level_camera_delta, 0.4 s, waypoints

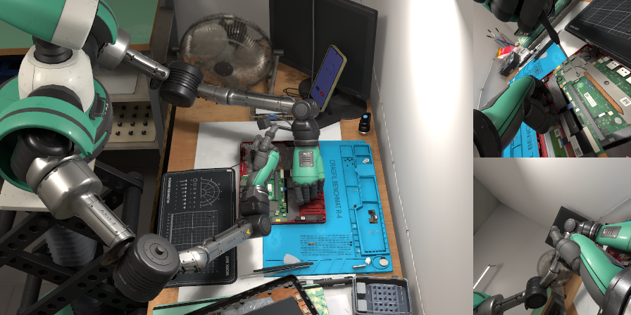R -39 1028 1188, -51 -35 79, 86 -17 48, 0, tips 54 100 77, 23 46 56, 5 45 53, -12 42 46, -29 41 44. L 86 1236 1175, 0 100 1, 3 -1 100, 1, tips 18 -35 106, 18 -59 108, 6 -43 74, -10 -40 66, -22 -39 60. Base. Camera 1246, -4 68 73, 100 6 0

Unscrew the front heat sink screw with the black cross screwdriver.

R492502486500462501500t501500500i499502499m500502499r500502499l500501500 L500506501501500501502t500500500i498496503m500500500r500500500l500500500 B500500500
